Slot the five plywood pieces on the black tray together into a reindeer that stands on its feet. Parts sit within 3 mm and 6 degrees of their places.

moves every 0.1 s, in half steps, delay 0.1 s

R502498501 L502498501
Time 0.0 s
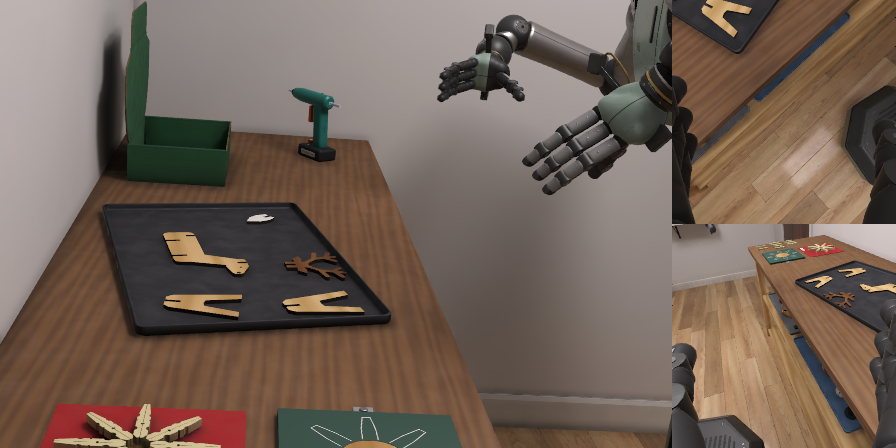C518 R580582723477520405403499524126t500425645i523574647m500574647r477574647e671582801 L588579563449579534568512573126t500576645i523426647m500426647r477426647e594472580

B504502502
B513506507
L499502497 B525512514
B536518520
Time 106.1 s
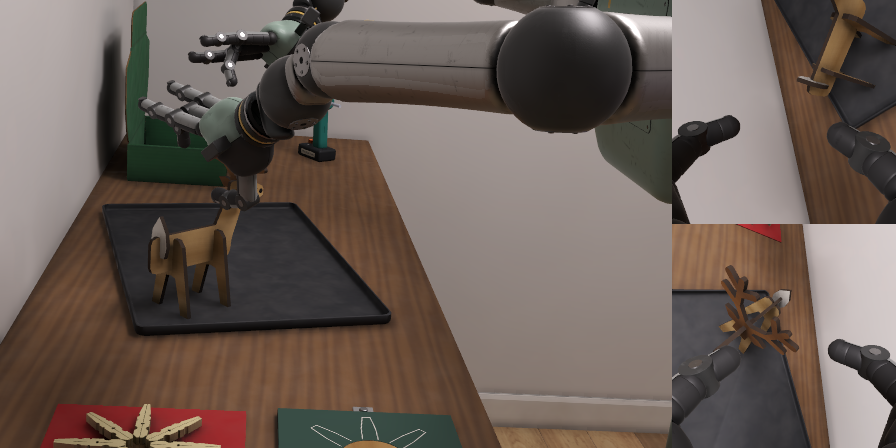C518 R478572601463557427418443497060t500460637i523602629m500538639r477601631e574526688 L467584540451557566560577478060t500539636i523398630m500462639r477401632e549529434

done
